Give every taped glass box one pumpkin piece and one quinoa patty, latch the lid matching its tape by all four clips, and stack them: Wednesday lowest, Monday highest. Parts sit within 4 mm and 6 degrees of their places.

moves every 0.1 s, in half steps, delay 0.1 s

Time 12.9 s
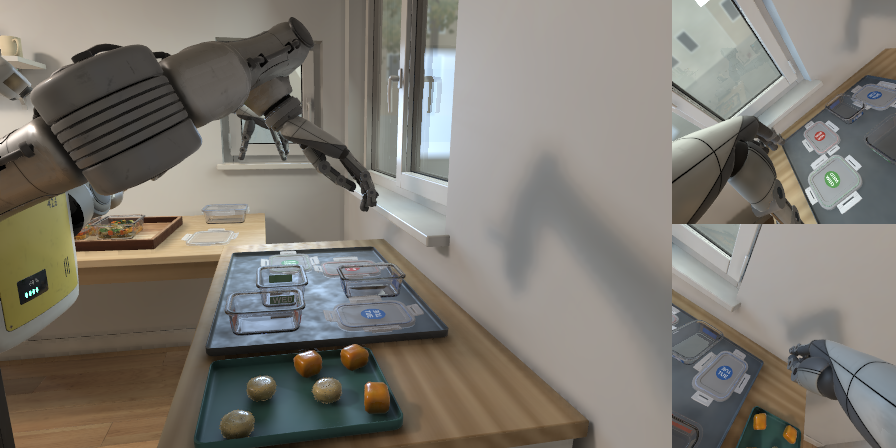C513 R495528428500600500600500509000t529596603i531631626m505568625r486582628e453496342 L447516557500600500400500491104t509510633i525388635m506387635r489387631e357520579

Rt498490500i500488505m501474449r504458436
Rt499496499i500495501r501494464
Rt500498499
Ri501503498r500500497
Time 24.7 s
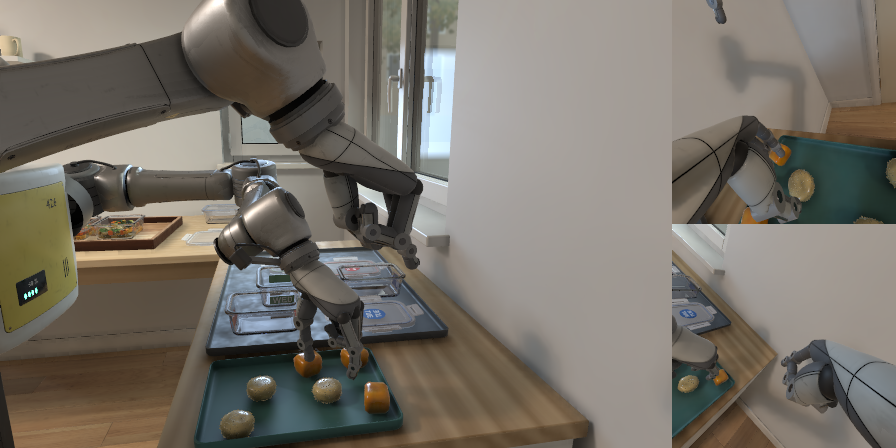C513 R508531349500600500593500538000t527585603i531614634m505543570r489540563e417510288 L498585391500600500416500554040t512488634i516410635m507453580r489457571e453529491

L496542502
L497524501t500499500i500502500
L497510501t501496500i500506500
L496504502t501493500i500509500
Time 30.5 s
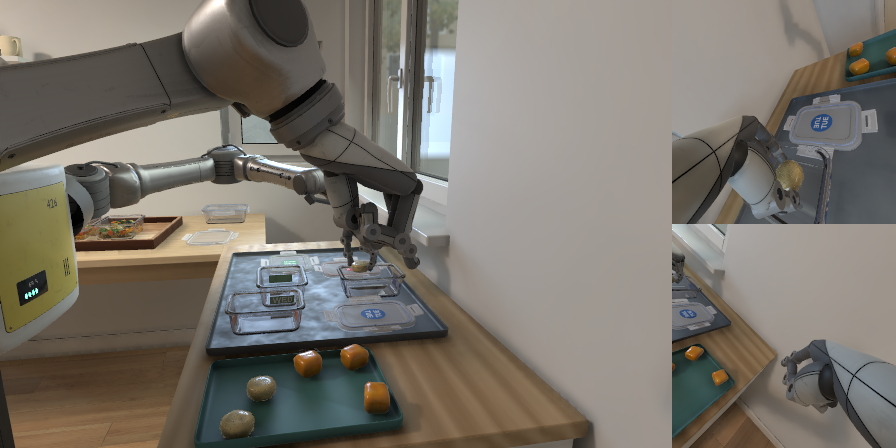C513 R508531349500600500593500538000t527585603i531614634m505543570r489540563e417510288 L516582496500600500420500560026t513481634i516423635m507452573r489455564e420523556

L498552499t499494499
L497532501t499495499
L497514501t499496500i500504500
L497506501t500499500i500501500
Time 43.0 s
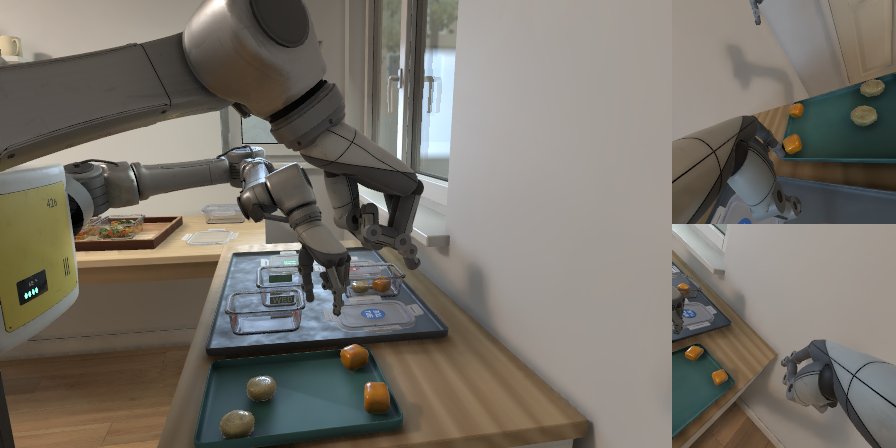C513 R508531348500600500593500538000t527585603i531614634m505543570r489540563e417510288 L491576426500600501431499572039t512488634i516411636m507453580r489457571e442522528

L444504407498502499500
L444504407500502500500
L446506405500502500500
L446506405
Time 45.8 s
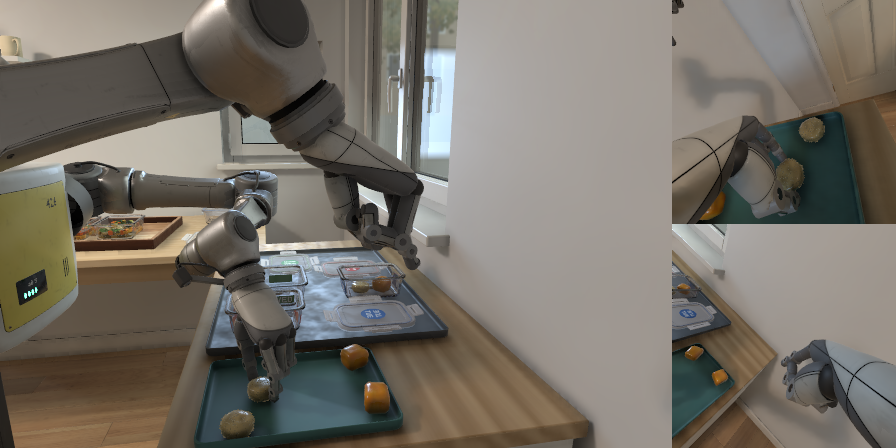C513 R508531348500600500593500538000t527585603i531614634m505543570r489540563e417510288 L472592392500600500433500574028t513481634i517421635m507453578r489457569e452535500

L499460506m500500497r500500497
Re507502504 L498446527500498500500m500500497r500499497e496456521
L496440552500494500500m500500497e490450548
L494450578500492500500t500494500m500499498r500499498
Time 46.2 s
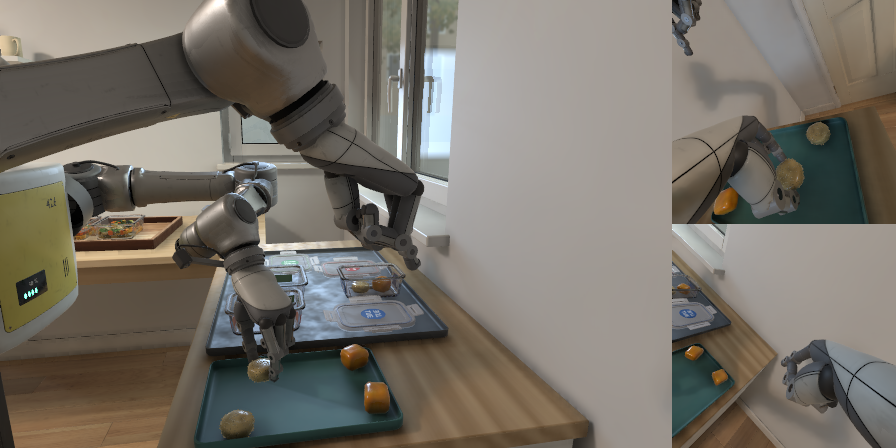C513 R508531348500600500593500538000t527585603i531614634m505543570r489540563e417510288 L472582397501600500431500573027t514480634i516421635m507453574r489456566e451527506

L493464599501492503500
L494472609501490503500
L493474611500490500500
L492474608500490500500e450478596
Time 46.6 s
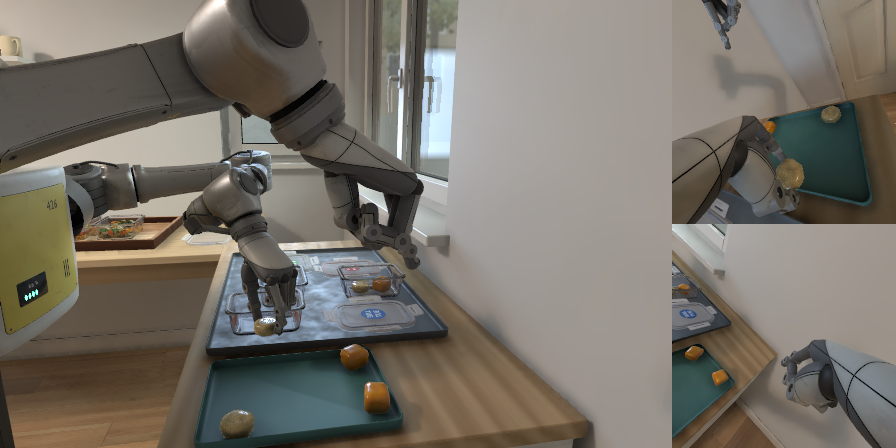C513 R508531349500600500593500538000t527585603i531614634m505543570r489540563e417510288 L471575419500600499426501568027t514480634i516421635m507452573r489455565e443523526

L494476609502490501500e444472590
L493482611502490501500e438476586
L493490611502490501500
L495494612502490501500t500495499
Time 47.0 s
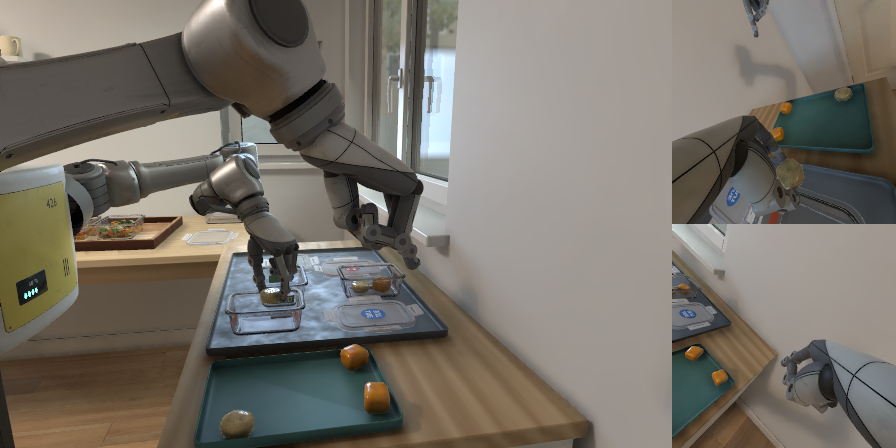C513 R508531348500600500593500538000t527585603i531614634m505543570r489540563e417510288 L470571442501600500422501562027t514479634i516421635m507452573r489455564e429518546

L494498613502490501500
L492498612502490501500
L493498611500490500500t499495499
L494498609500490500500t499495499e409478557
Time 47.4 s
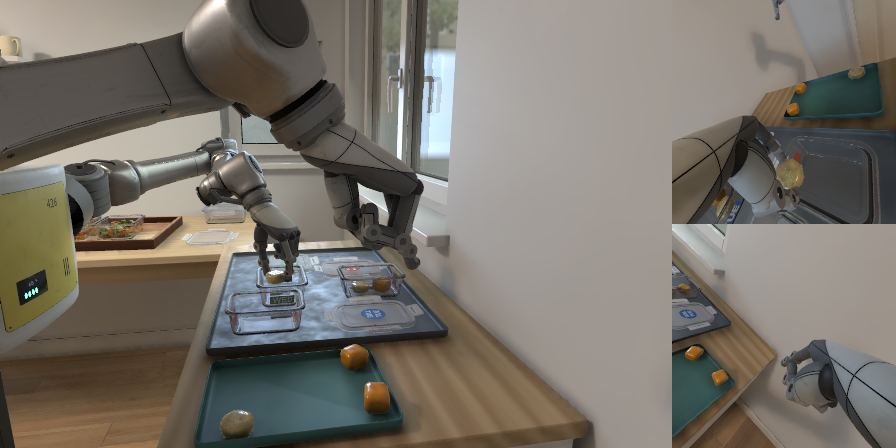C513 R508531349500600500593500538000t527585603i531614634m505543570r489540563e417510288 L469571463500600500418500557027t514479634i516421635m507452573r489455564e416517559

L493500611502490501500t499495499e409478549
L493498611502490501500t499495499e408480542
L493498604500490500500t499495499
L496498580500492500500t499495499
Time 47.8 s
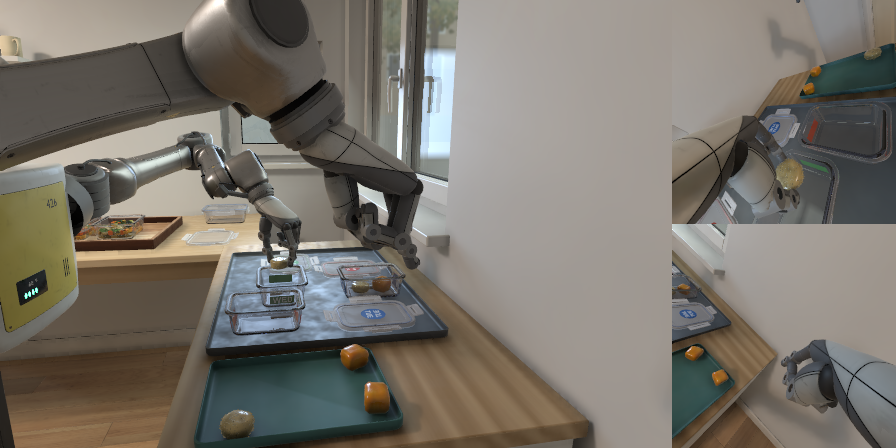C513 R507531349500600500593500538000t527585603i531614634m505543570r489540563e417510288 L468571489500600500413500550027t514480634i516421635m507452573r489455564e390512572

L498498553t499495499
L498498527502498501500t499495499
Lt499495500
L497498501t499495500
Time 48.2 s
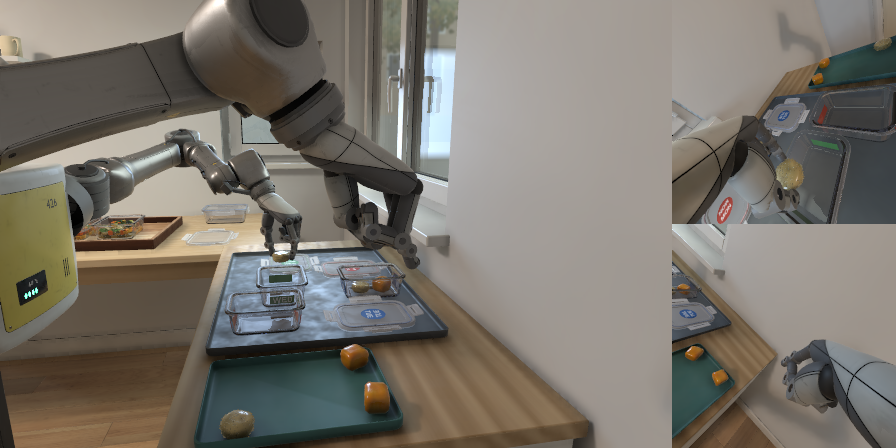C513 R508531349500600500593500538000t527585603i531614634m505543570r489540563e417510288 L467571497500600500412500548027t514480634i516421635m507452573r489455564e384510574

Lt499495499
Lt499495499
Lt499495499
L498502499t499495499
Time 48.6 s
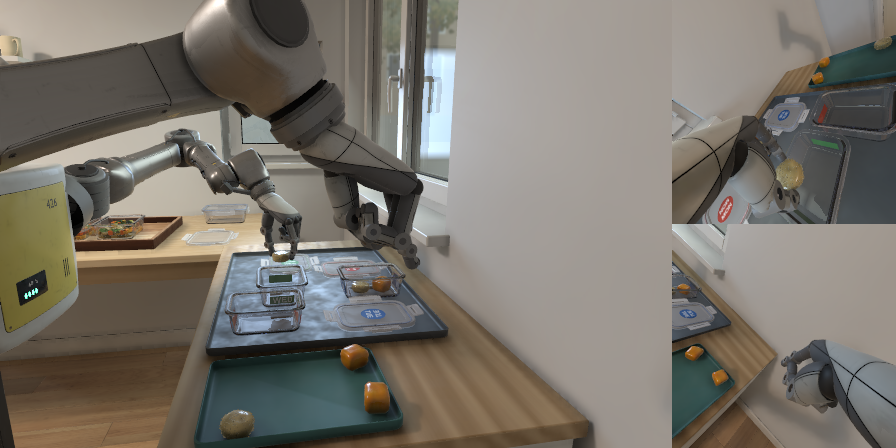C513 R508531349500600500593500538000t527585603i531614634m505543570r489540563e417510288 L467571497500600500412500548027t514480634i516421635m507452573r489455564e384510574

L498514499t499495499
L498532499t499495499i501505499
L497552501t499495500
L499566502t499495500
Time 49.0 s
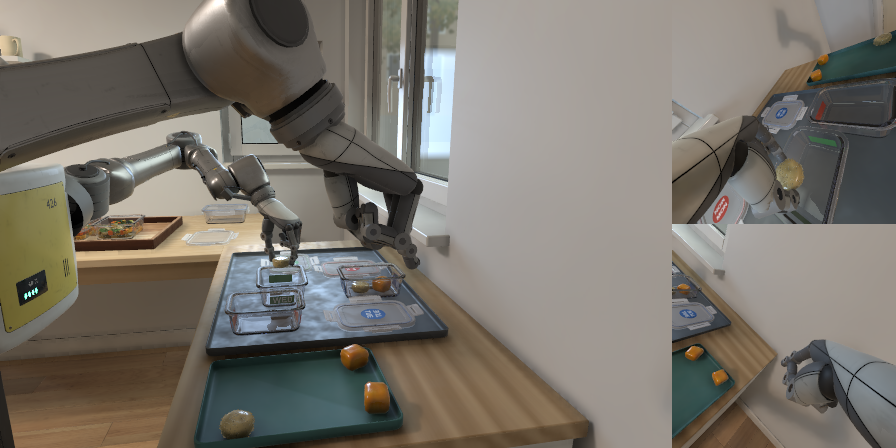C513 R508531349500600500593500538000t527585603i531614634m505543570r489540563e417510288 L467578497500600500412500548027t514480634i516422635m507452573r489455564e385514574

L499566502t499495500i501505500
L498554499t499494499
L497532498t499494499
L497514501t499496499i500504499
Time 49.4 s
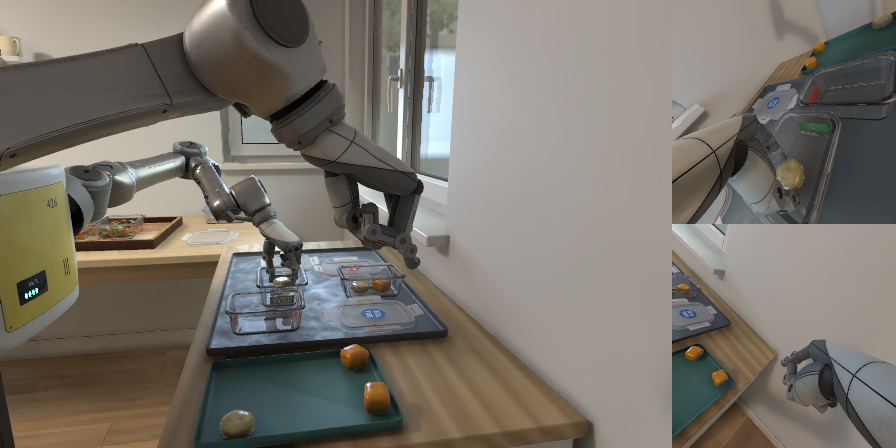C513 R508531349500600500593500538000t527585603i531614634m505543570r489540563e417510288 L467589497500600500412500548027t514480634i517421636m507452573r489455564e387520574

L497506501t500499500i500501500
L497504501t500501500i500499500
L498502499
Lt500501500i500499500
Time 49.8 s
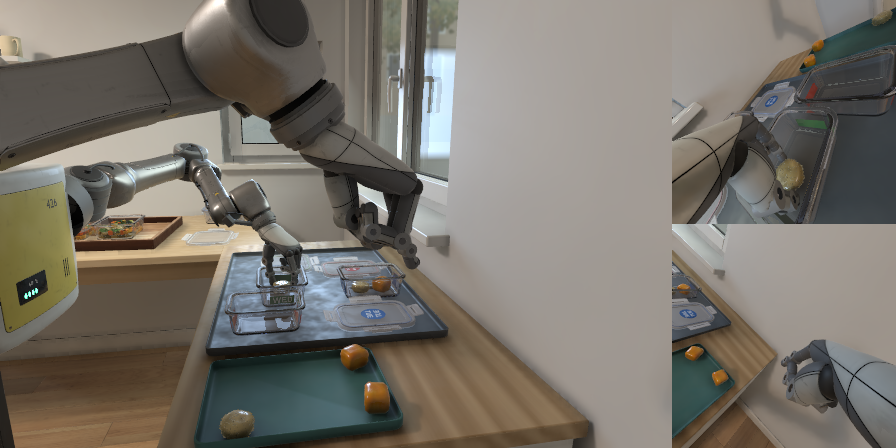C513 R508531349500600500593500538000t527585603i531614634m505543570r489540563e417510288 L467591497500600500412500548028t513481634i516420636m507452573r489455564e387521574

Lt500501500i500499500
Lt499503500i500497500
Lt499506500i500494500m500500502r500501502
L499490502t499504500m500501505r500501504
L497472501t500501500m500501505r500501505
L498446499t500499500m500500504r500500504
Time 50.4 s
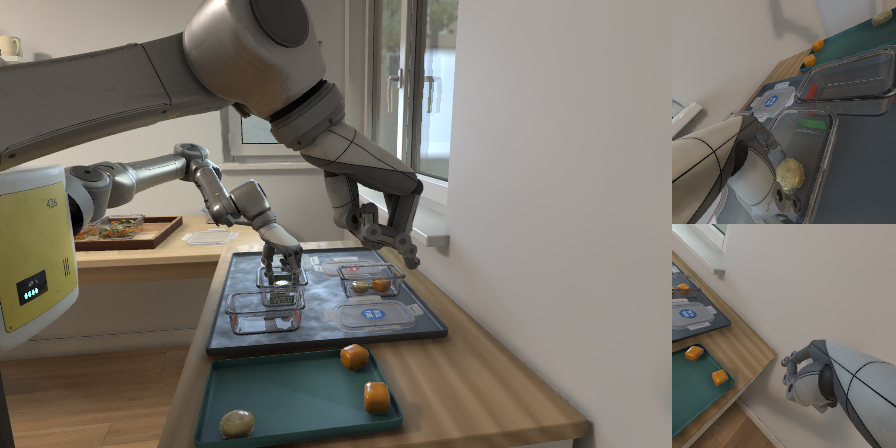C513 R508531349500600500593500538000t527585603i531614634m505543570r489540563e417510288 L467589497500600500412500548036t513486634i516414636m507453577r489456568e387520574

L500420496e497454493
L509420477500502500500m500500502
L520444452500508500500r500500501
L535472428500512500500
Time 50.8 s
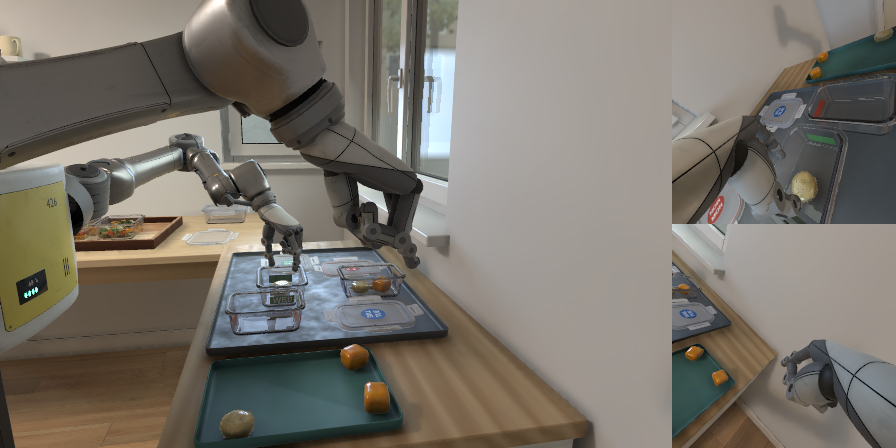C513 R507531349500600500593500538000t527585603i531614634m505543570r489540563e417510288 L469575493500600500413500549036t513485634i516414636m507453580r489456570e390513572

L543490414500514500500
L543498407500516500500
L543498404498516499500e597514442
L543498404498516499500e593512437
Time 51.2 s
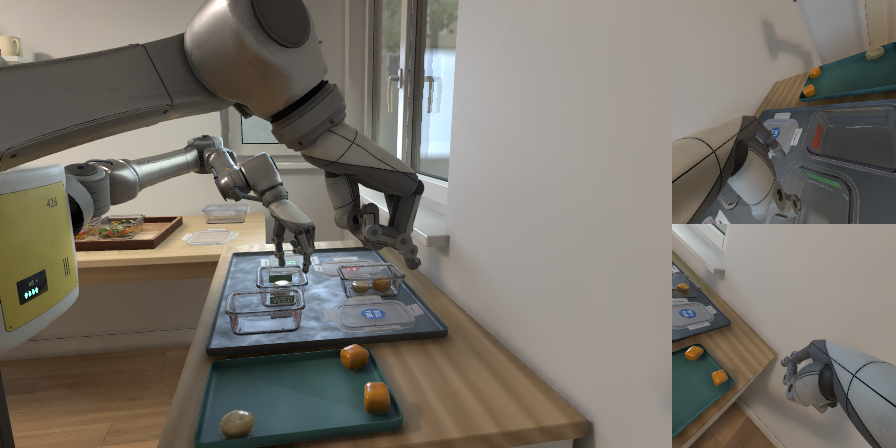C513 R508531349500600500593500538000t527585603i531614634m505543570r489540563e417510288 L478573475499600500419499558036t513485634i516414636m507453580r489456571e411516562

L544498405499516497500e586508433
L544500405499516497500e582512428
L544502405498514499500e577514425
L546500406498514499500
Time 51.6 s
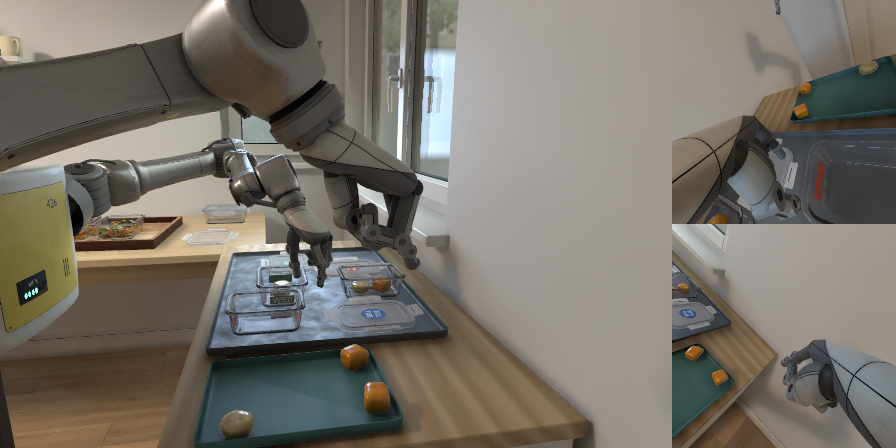C513 R508531349500600500593500538000t527585603i531614634m505543570r489540563e417510288 L487573457499600500425499567036t513485634i516414636m507453580r489456571e424517551

L545504408499516497500
L545504408499516497500
L545506408499516497500
L545506408498514499500
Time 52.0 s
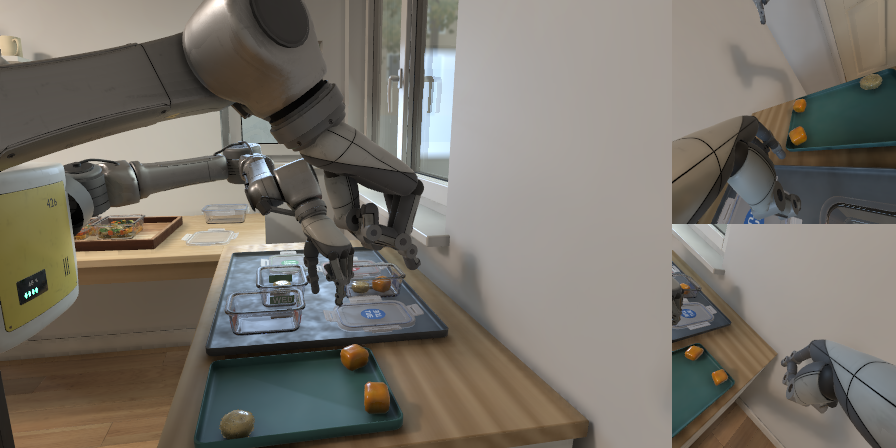C513 R508531348500600500593500538000t527585603i531614634m505543570r489540563e417510288 L498574434499600501435499576036t513485634i516414636m507453580r489456571e441520529

L545504408498514499500e543510407
Re508506502 L537504422499514497500e532506414
L527502444498510496500
L516502470
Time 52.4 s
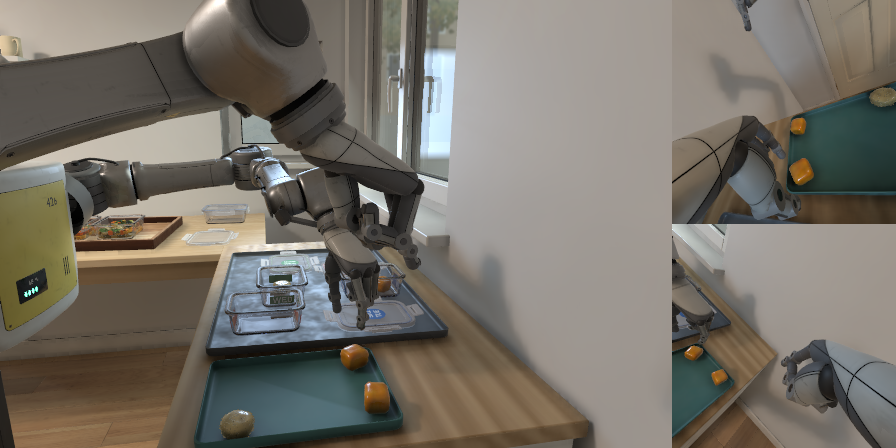C513 R508532348500600500593500538000t527585603i531614634m505543570r489540563e417510288 L507576415499600501443499582036t513485634i516414636m507453580r489456571e449521511

L506498490498502499500
L500498500
hold
hold
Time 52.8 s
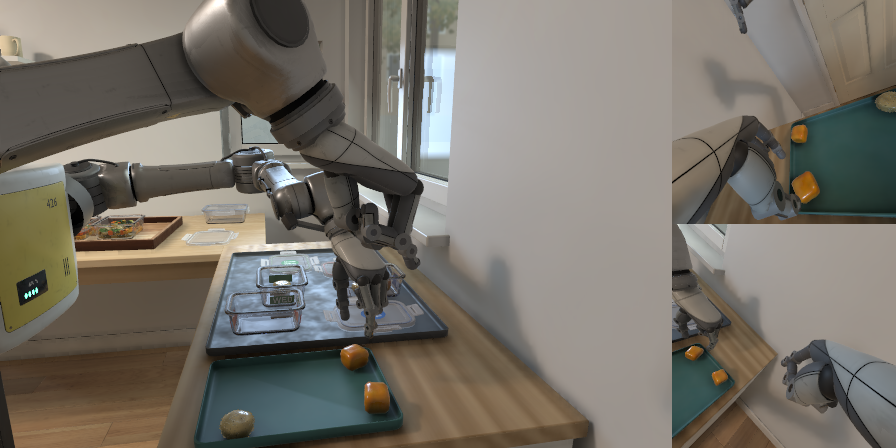C513 R508531349500600500593500538000t527585603i531614634m505543570r489540563e417510288 L509576412499600500445500583036t513485634i516414636m507453580r489456571e449521509

hold
hold
L500498504
hold
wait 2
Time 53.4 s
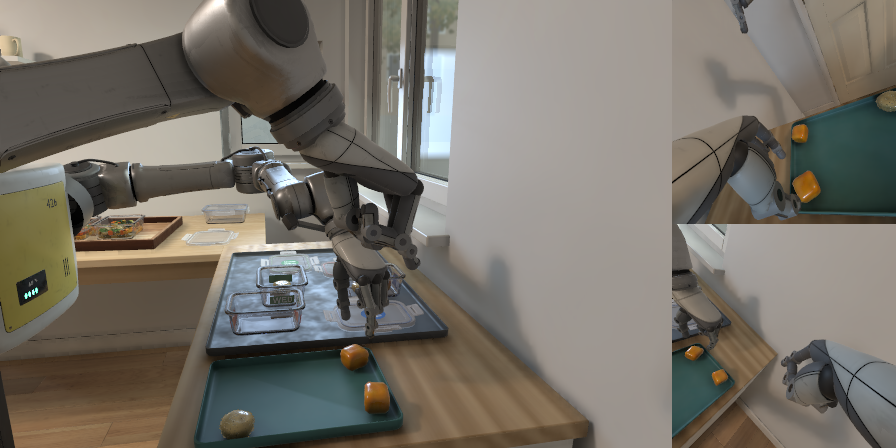C513 R508531348500600500593500538000t527585603i531614634m505543570r489540563e417510288 L509576413499600500445500583036t513485634i516414636m507453580r489456571e449522510

L496516502
L496534502
L497550501501500498500
L497554501
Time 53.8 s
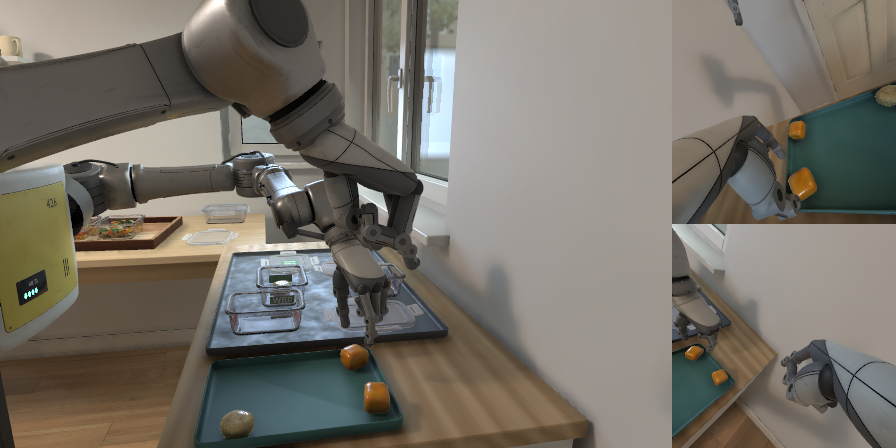C513 R508531349500600500593500538000t527585603i531614634m505543570r489540563e417510288 L509582413500600500444500583036t513485634i516414636m507453580r489456571e450526510

L497542501
L496522502498500499500i500502500
L496510502t501496500i500505500
L496506502t501493500i500509500
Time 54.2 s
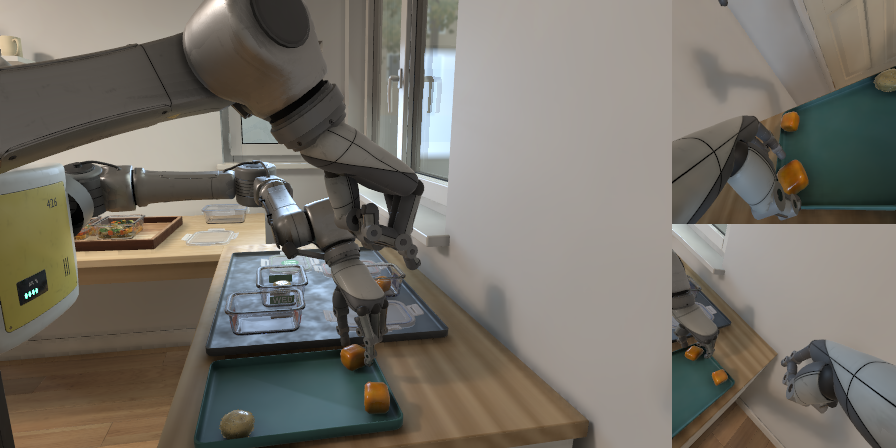C513 R508531348500600500593500538000t527585603i531614634m505543570r489540563e417510288 L509589413500600500444500583035t513485634i516415636m507453580r489456571e450530510

L497502501t502490500i500510500
Lt502490500i500511500
Lt502491500i500506500
Lt500501499i500503499
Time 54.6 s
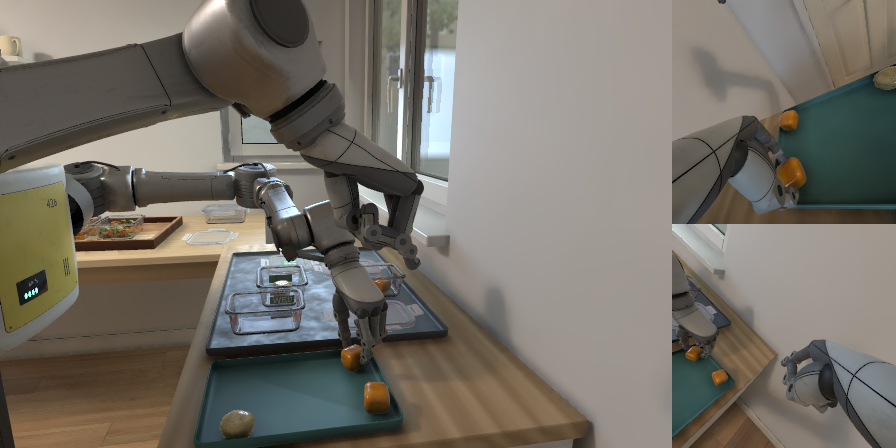C513 R508531348500600500593500538000t527585603i531614634m505543570r489540563e417510288 L509590413500600500445500583020t514475635i516425636m507453580r489456571e450531510

L499494502t500497499i501506498m500500498r500500498
L499480502t500497499m500500496r500500497
L495460504t500494499i500505499r500500497e499474502
L484444523500496500500t500494499m500500497r500500497e493460519
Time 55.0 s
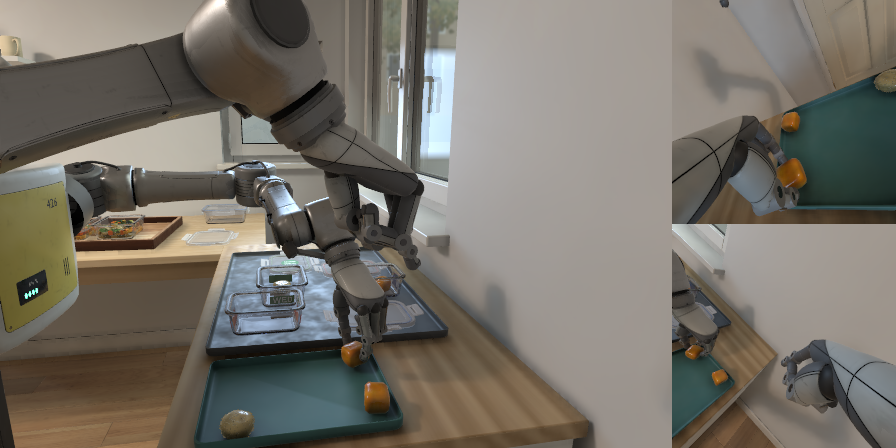C513 R508531349500600500593500538000t527585603i531614634m505543570r489540563e417510288 L509587413500600500445500583020t514477634i517427635m507453577r489456569e450530510

L472440546500490500500t500494499m500500497r500500497
L460450572500486500500t500495499m500500497r500499497
L453462588500484500500
L446472596501482503500
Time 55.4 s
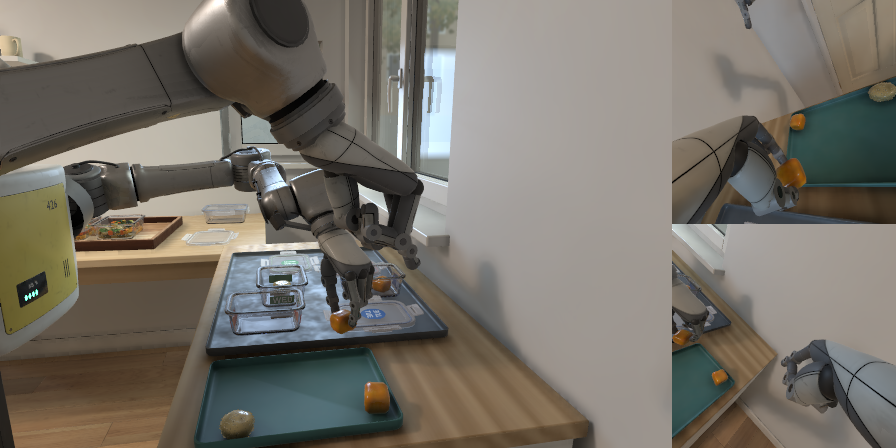C513 R508531349500600500593500538000t527585603i531614634m505543570r489540563e418511288 L501576426501600500437501578020t514476634i516427635m507453573r489455565e443521525

L446474596501482503500
L446474596501482503500e444478583
L446478596500482500500e438480582
L445484597500480500500e432486580
